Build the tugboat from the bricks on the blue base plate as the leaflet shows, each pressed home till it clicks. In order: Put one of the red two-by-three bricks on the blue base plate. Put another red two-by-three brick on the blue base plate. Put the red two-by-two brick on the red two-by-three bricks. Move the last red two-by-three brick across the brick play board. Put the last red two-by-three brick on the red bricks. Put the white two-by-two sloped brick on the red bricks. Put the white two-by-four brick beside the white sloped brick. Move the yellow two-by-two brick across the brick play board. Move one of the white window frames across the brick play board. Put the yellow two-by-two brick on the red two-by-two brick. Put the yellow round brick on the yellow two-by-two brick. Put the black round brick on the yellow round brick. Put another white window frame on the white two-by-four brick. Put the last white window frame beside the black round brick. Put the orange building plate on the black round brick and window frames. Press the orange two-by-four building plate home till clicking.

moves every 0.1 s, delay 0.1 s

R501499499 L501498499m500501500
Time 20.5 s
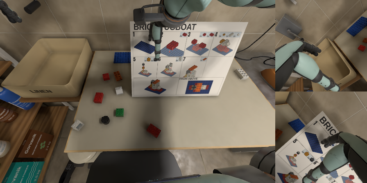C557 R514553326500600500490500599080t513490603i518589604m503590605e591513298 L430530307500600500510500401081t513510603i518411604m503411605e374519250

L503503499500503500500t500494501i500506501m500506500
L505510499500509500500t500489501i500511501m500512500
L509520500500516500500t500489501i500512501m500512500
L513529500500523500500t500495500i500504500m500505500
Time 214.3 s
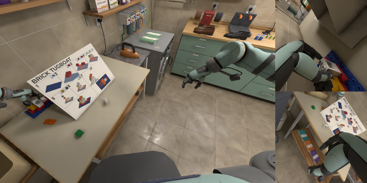C550 R564596337500600499400500507031t512509604i513569605m505537562e626552277 L345632342499600500454500411020t513484604i512441605m505463553e376571268

L500496499t500505500m500500505
Lt500503500m500500505
L501497499m500500505
Lm500500504
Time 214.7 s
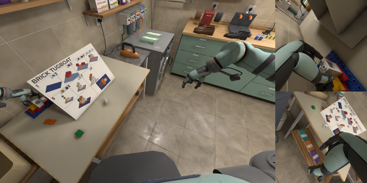C550 R564596337500600499400500507031t512509604i513569605m505537562e626552277 L344632342499600500454500411028t512489605i512434605m505463557e376571268

Lt500499500m500500504
Lm500500502
hold
L501496498t500503500i500497500
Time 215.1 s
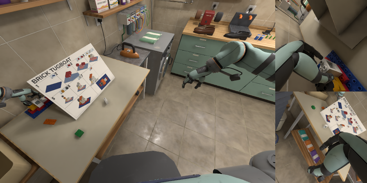C550 R564596337500600499400500507031t512509604i513569605m505537562e626552277 L344632342499600500454500411027t512488605i512434605m505463562e376571268

L501487498t500508500i500492500
L504479496501502500500
L514477487501506499500
L524478475501509498500
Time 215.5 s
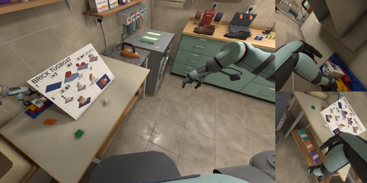C550 R564596337500600499400500507031t512509604i513569605m505537562e626552277 L346626341499600501452500412037t512494605i512427605m505463562e373568264

L530484465502509497500
L534489459503509498500
L536491457503515499500e490473458
L538491459503522500500e495474468
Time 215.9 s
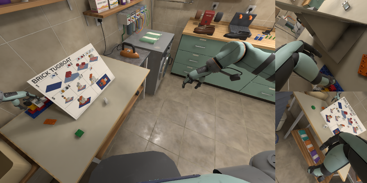C550 R564596337500600499400500507031t512509604i513569605m505537562e626552277 L357621328501600504442503418039t512496605i512426605m505463562e365560243

L542490467503526500500
L547490477502528501500
L552491491501529502500
L554492504501530504500
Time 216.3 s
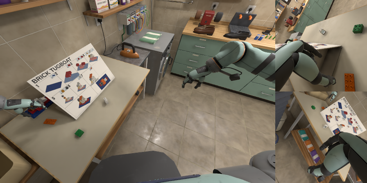C550 R564596337500600499400500507031t512509604i513569605m505537562e626552277 L378616314500600508414504450039t512496605i512426605m505463562e364550233

L553495513501530505500
L552497519502529505500
L550500521505527505500
L549503522506527504500
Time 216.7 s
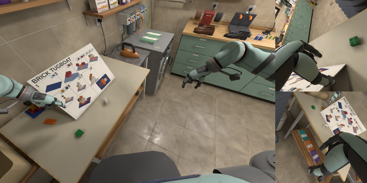C550 R564596337500600499400500507031t512509604i513569605m505537562e626552277 L401615321496599511400497492039t512496605i512426605m505463562e365558244

L548507523506527500500
L545509524505528497500e523523545
L540509524503529495500
L536508525501529495500
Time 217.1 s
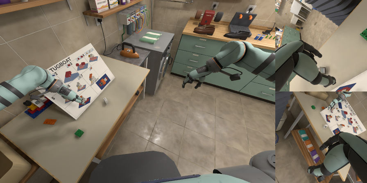C550 R564595337500600499400500507031t512509604i513569605m505537562e626552277 L422619332504598519406497534039t512496605i512426605m505463562e373569263

L535507528499526496500
L536507530497522497500
L537511530497518501500
L534516528498515504500
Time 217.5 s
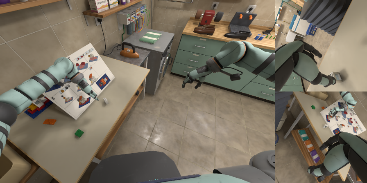C550 R564595337500600499400500507031t512509604i513569605m505537562e626552277 L436623343516598513424504564039t512496605i512426605m505463562e392574286

L521519516499512505500
L507519504501508505500
L499512499
hold
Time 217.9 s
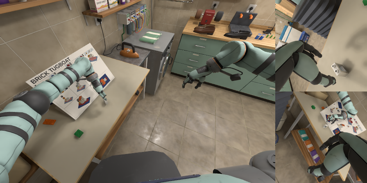C550 R563596337499600499400499507031t512509604i513569605m505537562e625552276 L445632350511599508438501578039t512496605i512426605m505463562e411575297

hold
L499499499500500500500
hold
hold
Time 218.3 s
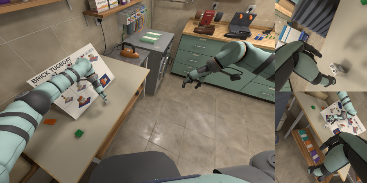C550 R564595337500600499400500507031t512509604i513569605m505537562e626552277 L445632351511599509438500578039t512496605i512426605m505463562e412576298

hold
R499498498
L497499498
hold
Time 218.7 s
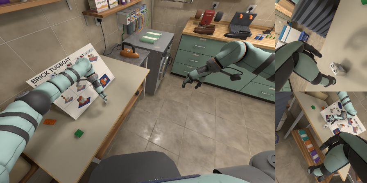C550 R564595337499600499400500507031t512509604i513569605m505537562e626552276 L445632350511599509438500578039t512496605i512426605m505463562e412576298

hold
hold
L500505499t500497500i500503500
L500511499t500495500i500505500
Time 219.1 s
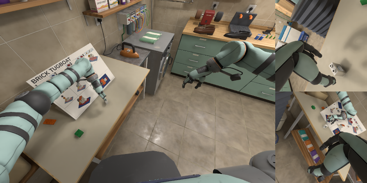C550 R564595337500600499400500507031t512509604i513569605m505537562e626552276 L445633351511599509438500578039t512496605i512426605m505463562e412576298

L501514499500499500500
L501515499t500496500i500505500
L501514499t500497500i500505500
L500511499t500497500i500505500
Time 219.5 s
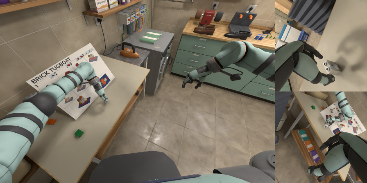C550 R564595337500600499400500507031t512509604i513569605m505537562e626552276 L446640351511599508437501578031t512491605i512432605m505463562e416578298

L500505499t500496500i500505500
L500500499t500496500i500505500
Lt500496500i500505500
L499499498t500496500i500505500
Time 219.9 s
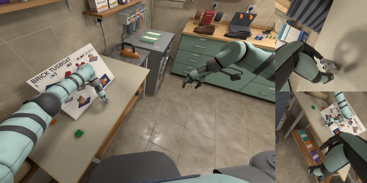C550 R564595337499600499400500507031t512509604i513569605m505537562e626552276 L446642351511599508437501578025t512487605i512437605m505463562e419579299

Lt500496500i500505500
Lt500496500i500505500
L499497498t500495500i500506500
L499489498500498500500t501495499i501506499
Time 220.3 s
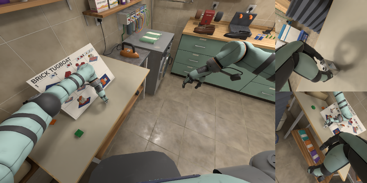C550 R564595337500600499400500507031t512509604i513569605m505537562e626552276 L446642351511599508437500578018t512483605i512442606m505463562e419580299

L499480498500496500500t501489498i502511497m500500498
L494470494500489501500t502483496i503516495m500500497
L488462488499482501500t501483496
L482461481498478501500t501482496i502517495m500500497e450484477
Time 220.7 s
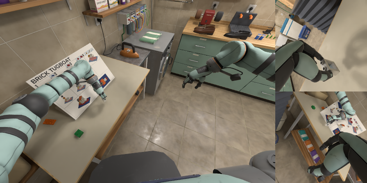C550 R564596337499600499400499507031t512509604i513569605m505537562e625552276 L444633350508599510428499569017t513482605i514444605m505463560e410578296

L478462477497477501500
L476463476497477500500m500500497
L476464476497477500500
L476464476496477500500
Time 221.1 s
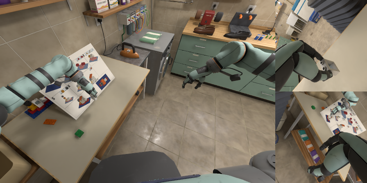C550 R564596337499600499400500507031t512509604i513569605m505537562e626552277 L435617341503600509409499540016t512482605i513444606m505463557e388570284

L476464477496477500500m500500498
L475465476496476500500
L475466476497476499500
L474467475497477499500t502482496m500499498
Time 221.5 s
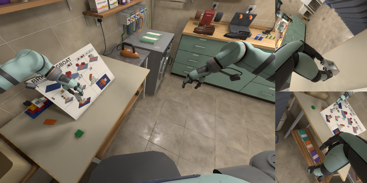C550 R564596337499600499400500507031t512509604i513569605m505537562e626552277 L424602330500600505400500506016t512482605i513444606m505463555e374560268

L474470475497478499500
L482485482497483499500
L490501490498488500500
L496504497499494500500
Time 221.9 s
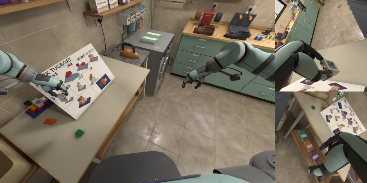C550 R564596337500600499400500507031t512509604i513569605m505537562e626552277 L415593322500600501403500476017t513482605i513443606m505462553e367549252

hold
L500500500
L500499498500500500500
hold
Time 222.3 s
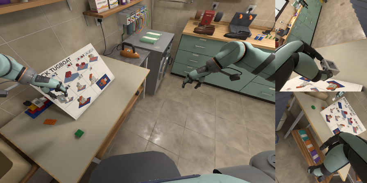C550 R564596337500600499400500507031t512509604i513569605m505537562e626552277 L415594322500600500404500473017t513482605i513443606m505462553e366548250

R500499498 L500499498
R500503499e500505501 L500503499e500507502
R500511499e500511501 L500511500e499517502
R500519499e500519502 L500519500e499527502
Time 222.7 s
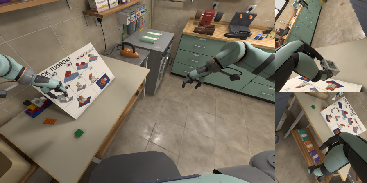C550 R564596337500600499400500507031t512509604i513569605m505537562e626551277 L415594321500600500404500473017t513482605i513443606m505462553e366547250

R500523500e501521502 L500523500500500500500e499530502
R500527500e501524502 L500527499e499533502
R501525499e501523502 L500525499e499530502
R501521498e501520502 L500521499500500500500e499526502
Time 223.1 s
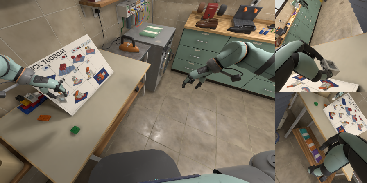C551 R564597334500600499400500507031t512509604i513569605m505537562e627550274 L415595318500600500404500473017t513482605i513443606m505462553e366550247

R500518498500500500500e501519502 L500519498e499523502
R500519499e501519502 L500520498e499524501
R500516499e501516502 L500515499e499521501
R500510498e501512501 L501510498e499517501
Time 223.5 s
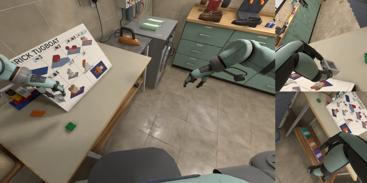C553 R565596330500600499400500507031t512509604i513569605m505537562e628549271 L415595315500600500404500473017t513482605i513443606m505462553e365551243

Re501508500 Le499511501
hold
hold
hold
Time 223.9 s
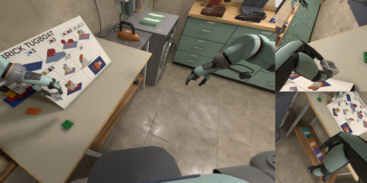C554 R565593328500600499400500507031t512509604i513569605m505537562e628546268 L416591312500600500404500473017t513482605i513443606m505462553e365550241

hold
L498489499502499500500
L493478500504498501500
L480472498505496502500
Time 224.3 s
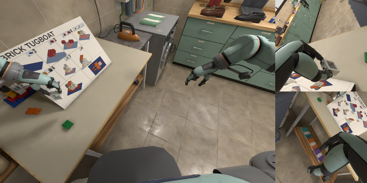C554 R565593328500600499400500507031t512509604i513569605m505537562e628547268 L415588312500600502404500472017t513482605i513443606m505462553e365549241

L466470496506493502500
L456474493504489504500
L452480492502485507500
L450484494501481509500
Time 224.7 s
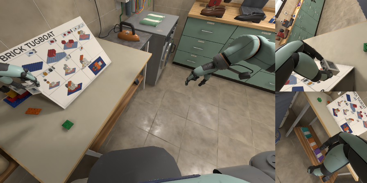C554 R565593328500600499400500507031t512509604i513569605m505537562e628547269 L399577311494599508409498459017t513482605i513443606m505462553e366535231

L450486496500480511500
L450490500501482510500
L449494506503485508500
L448499511505488505500
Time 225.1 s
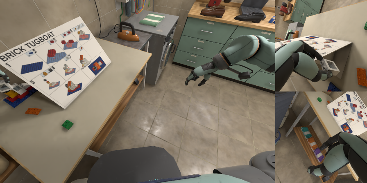C554 R565593328500600499400500507031t512509604i513569605m505537562e628547269 L376572311478597506425487435017t513482605i513443606m505462553e372516224

L449504515506491501500
L450507519507492497500
L453511523506491495500
L459517530504489495500t503482495
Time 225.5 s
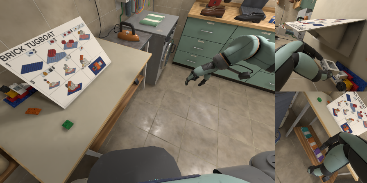C554 R565593328500600499400500507031t512509604i513569605m505537562e628547269 L353574319478597512435495424017t513482605i513443606m505462553e368528227

L466521536501487495500
L471526536499488495500
L476530532498490495500
L486529522498493497500
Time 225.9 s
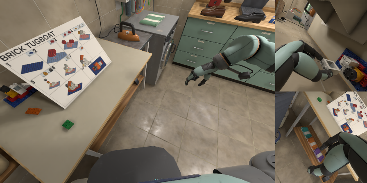C554 R565593328500600499400500507031t512509604i513569605m505537562e628547269 L338584333486598510449501414016t514482605i513443606m505462553e367550246

L495523512498495498500
L499512504t500483496
L502503501
hold
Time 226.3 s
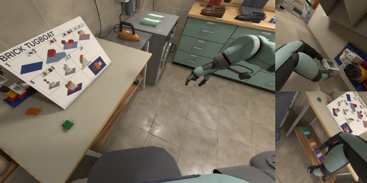C554 R565593328500600499400500507031t512509604i513569605m505537562e628547268 L334592338488599506454500411016t514482605i513443606m505462553e371555258

L502499500
L501500500
L502504500502501500500
L502508501503502501500
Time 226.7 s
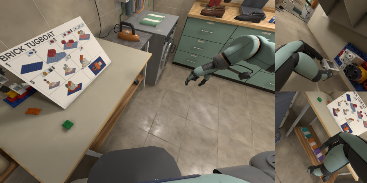C554 R565593328500600499400500507031t512509604i513569605m505537562e628547269 L335593338488599506454500411017t513482605i513443606m505462553e371555259

L501513500502502501500
L501516499
L501514499
L501510499
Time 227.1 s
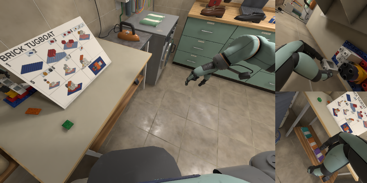C554 R565593328500600499400500507031t512509604i513569605m505537562e628547269 L335600339487599509452502412017t513482605i513443606m505462553e371558258

L501506499
L501502499
hold
L501499498
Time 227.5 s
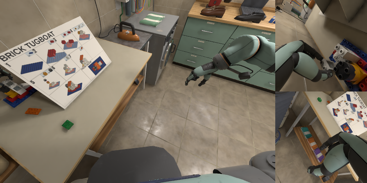C554 R565593328500600499400500507031t512509604i513569605m505537562e628547268 L335602339487599509452502412017t513482605i513443606m505462553e371560258

hold
L501498499
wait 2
L502498499
L503498499
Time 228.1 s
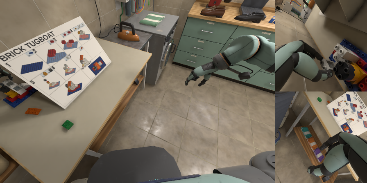C554 R565593328500600499400500507031t512509604i513569605m505537562e628547268 L335603339487599509452502412017t513482605i513443606m505462553e371560258

hold
L501498499
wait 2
L500499498
L500500498500499500500
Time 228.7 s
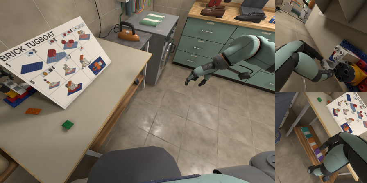C554 R565593328500600499400500507031t512509604i513569605m505537562e628547268 L335602339487599509452502412017t513482605i513443606m505462553e371560258

L500500498
L500500498
L501501499
L501501499
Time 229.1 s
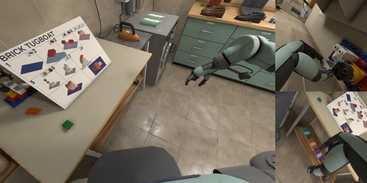C554 R565593328500600499400500507031t512509604i513569605m505537562e628547268 L335603339487599509453502412017t513482605i513443606m505462553e371561258

hold
L501500499
hold
hold
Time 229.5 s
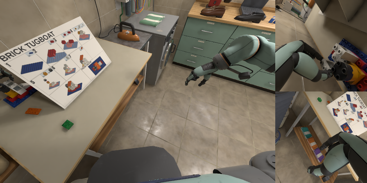C554 R565593328500600499400500507031t512509604i513569605m505537562e628547269 L335604339487599509453502412017t513482605i513443606m505462553e371561258

L500501499t502475492i504525490
Lt502469488i505531485
L501502499t503468488
L501503499t503467487i506532484
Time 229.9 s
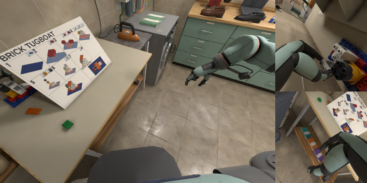C554 R565593328500600499400500507031t512509604i513569605m505537562e628547269 L335604339487599509453502412016t513481604i512444605m505462553e371561258

L500504499
L500504500
hold
hold
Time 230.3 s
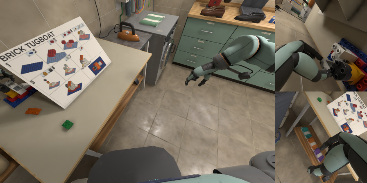C554 R565593328500600499400500507031t512509604i513569605m505537562e628547269 L335605339487599509453502412016t513481604i513444605m505462553e371561258

hold
L501501499t501482496i502517495
L501499499500500500500t500499500i500500501
L501498499t500501500i500499500
Lt500501500i500499500
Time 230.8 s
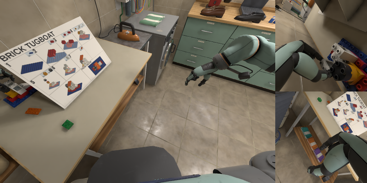C554 R565593328500600499400500507031t512509604i513569605m505537562e628547269 L335604339487599509453502412017t512482605i513443606m505462553e371561258

Lt500501499i500499499
L501498499t500502500i500498500
L501497499t501507499i501491499m500501503
L501496499i500492500m500500505
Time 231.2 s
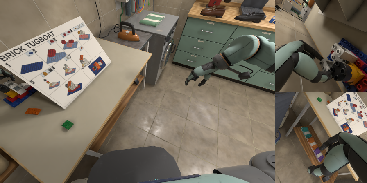C554 R565593328500600499400500507031t512509604i513569605m505537562e628547269 L335604339487599509453502412021t512485604i513440606m505462553e371561257

L501496499t500503500m500500505
L501496499t500499500m500500505
Lm500501504
Lm500501504
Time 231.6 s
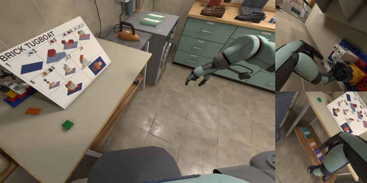C554 R565593328500600499400500507031t512509604i513569605m505537562e628547268 L335604339487599509453502412028t513489604i513433605m505463559e371561257

hold
hold
L501489498
L501480498
L501477498
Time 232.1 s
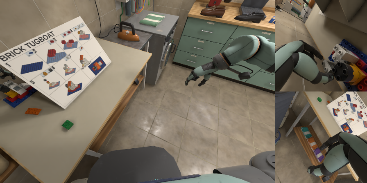C554 R565593328500600499400500507031t512509604i513569605m505537562e628547268 L335602339487599509453502412027t513488604i513433605m505464562e371560257

L501478499
L500486499
L500495499
hold
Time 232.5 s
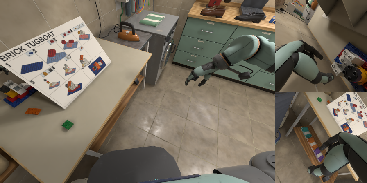C554 R565593328500600499400500507031t512509604i513569605m505537562e628547269 L335594339487599509453502412027t513488604i513433605m505464562e370557257

hold
hold
Lt500502501i500497501
Lt500509502i500490501
Lt500517500i500483499
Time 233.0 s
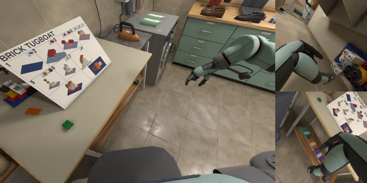C554 R565593328500600499400500507031t512509604i513569605m505537562e628547268 L335594339487599509453502412029t513489605i513431606m505464562e370557257

Lt500519498i500482497
Lt500514498
hold
hold
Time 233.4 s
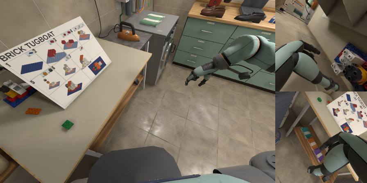C554 R565593328500600499400500507031t512509604i513569605m505537562e628547268 L335594339487599509453502412058t513509604i513412604m505464562e370557257

Lt500501500i500499500
hold
L502497497501500500500t500493501i500507501
L505494494502499500500t500489498i500516493e494495485
L509494488504499500500t500487494i500517489e490495471
